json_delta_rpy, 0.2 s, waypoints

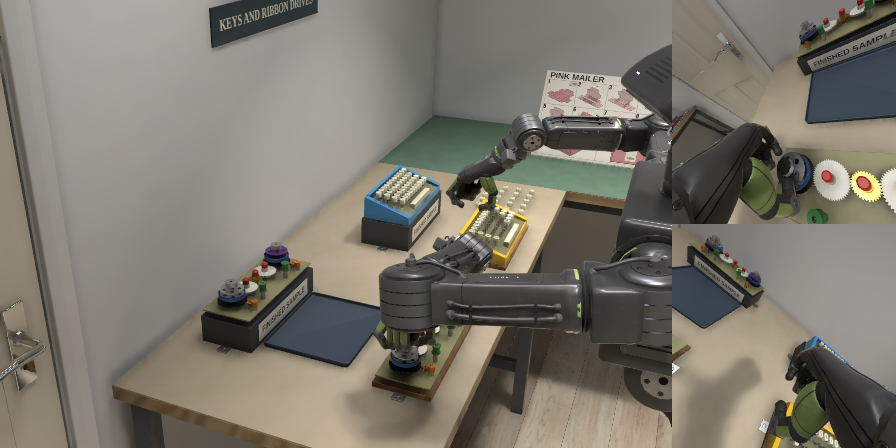R 434 -399 1000, 1 -1 -100, 100 1 1, 18, tips 17 24 107, 17 71 108, 6 44 74, -10 40 66, -22 39 59. L 435 37 889, 1 -1 -100, -81 -59 0, 21, tips 17 -21 106, 17 -72 108, 6 -43 74, -10 -40 66, -21 -39 60. Base. Camera 66 1184 1687, 37 -83 -41, -91 -41 0

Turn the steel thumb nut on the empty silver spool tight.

{"right": {"position": {"x": 0.0, "y": 0.0, "z": 0.1}, "thumb": {"thumb_x": -0.6, "thumb_y": -0.5, "thumb_z": -0.1}, "index": {"index_x": -0.1, "index_y": 0.5, "index_z": -0.2}, "middle": {"middle_x": 0.0, "middle_y": 0.2, "middle_z": 0.0}, "ring": {"ring_x": 0.0, "ring_y": 0.1, "ring_z": -0.5}, "little": {"little_x": 0.2, "little_y": 0.0, "little_z": -0.5}}, "left": {"position": {"x": -0.1, "y": 0.3, "z": 0.0}, "rotation": {"roll": 0.1, "pitch": 0.1, "yaw": -1.5}, "grip": 0.15, "thumb": {"thumb_x": 0.0, "thumb_y": -5.0, "thumb_z": 0.0}, "index": {"index_x": 0.0, "index_y": 5.0, "index_z": 0.0}, "middle": {"middle_x": 0.0, "middle_y": -0.2, "middle_z": -0.4}, "ring": {"ring_x": 0.0, "ring_y": -0.3, "ring_z": -0.2}, "little": {"little_x": 0.7, "little_y": 0.2, "little_z": -0.4}}}
